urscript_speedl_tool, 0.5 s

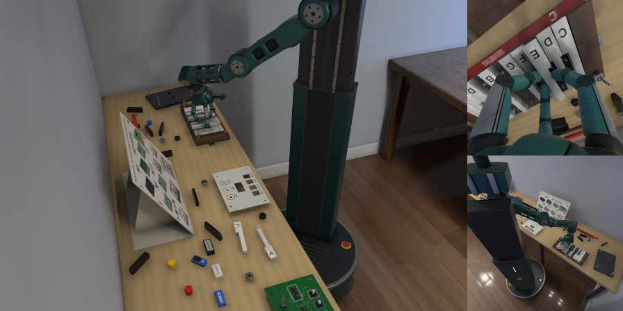R -156 907 1549, 2 99 -10, -67 -6 -74, 19, tips 0 -16 150, 18 10 153, -15 8 151. Base. Camera 954, -2 58 82, 100 3 0

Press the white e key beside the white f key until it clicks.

speedl(in_tool([0.000, 0.000, -0.007, 0.00, 0.00, 0.00]), a=5)
rq_move(195)
set_thumb([0.000, -0.009, 0.000])
set_index([0.002, 0.001, 0.000])
set_middle([-0.003, 0.001, 0.000])
set_base([0.000, 0.000, 0.000])
